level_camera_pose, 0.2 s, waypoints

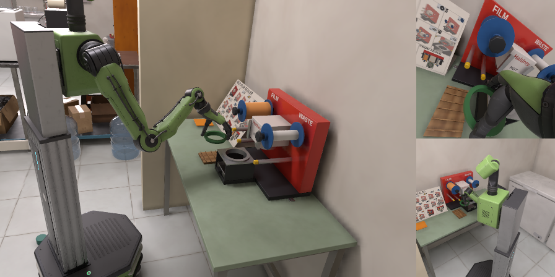R 84 616 1284, 3 100 4, 100 -3 -2, 96, tips 15 -15 122, 21 106 124, 4 106 125, -12 103 122. Base. Camera 775, 3 44 90, 100 -8 0
R521654571503600504600497498096t500500500i500500500m500500500r500500500 B500500500

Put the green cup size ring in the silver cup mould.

R521654571503600504600497498091t500513503i499494502m500495501r500497501
